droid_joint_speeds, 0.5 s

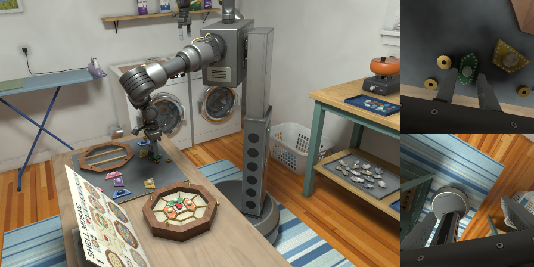R joints 146 43 -126 110 -83 37 146, 453 -358 456, 0 0 -100, 0 -100 0, 110. L joints 78 72 -117 127 -59 -26 7, 297 425 53, 0 0 -100, 75 -66 0, 33. Torso joints 787. Base. Camera -386 1464 763, 35 -82 -46, -93 -37 -5

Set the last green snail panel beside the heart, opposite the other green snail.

[0.00, 0.00, 0.00, 0.00, 0.00, 0.00, 0.00, 0.00, -0.10, -0.04, -0.01, -0.09, 0.11, -0.03, -0.08, 0.70, 0.000, 0.000, 0.000, 0.000]
